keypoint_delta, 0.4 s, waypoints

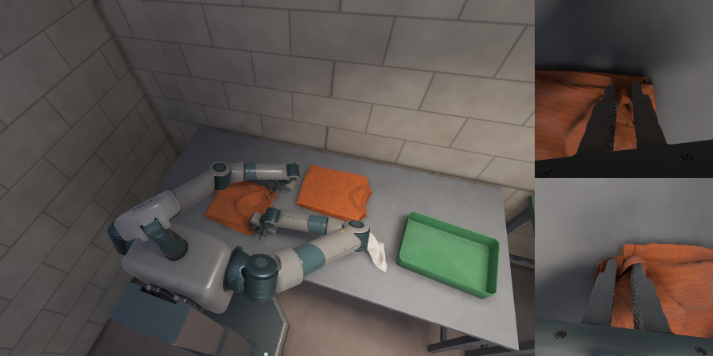R -197 1305 613, -44 88 21, -81 -48 33, 18. L -106 1303 844, -44 87 21, 81 49 -33, 18. Base. Camera 1342, -8 81 58, 100 10 0

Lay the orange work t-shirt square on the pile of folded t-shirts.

R503499499504502499504504499 L503499498506501500505503500 B500500500
